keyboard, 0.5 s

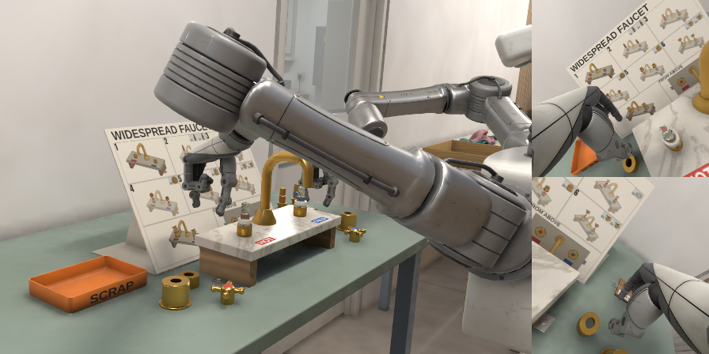R 145 353 1445, -4 100 3, -81 -5 59, 25, tips 14 21 134, 16 77 136, 6 47 80, -11 43 71. L -93 286 1083, -4 100 3, 81 5 -58, 28, tips 14 -20 134, 16 -81 136, 7 -47 81, -11 -43 71. Base. Camera 428, 1 21 98, 100 -5 0

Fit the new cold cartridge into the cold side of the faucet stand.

R> a10 r15 w46 x9 thumb 1 2 0 index 0 -2 0 ring 0 0 1 L> d30 r49 w63 x15 thumb 0 -7 -1 index 1 12 -2 middle 0 0 -2 ring 0 0 -1
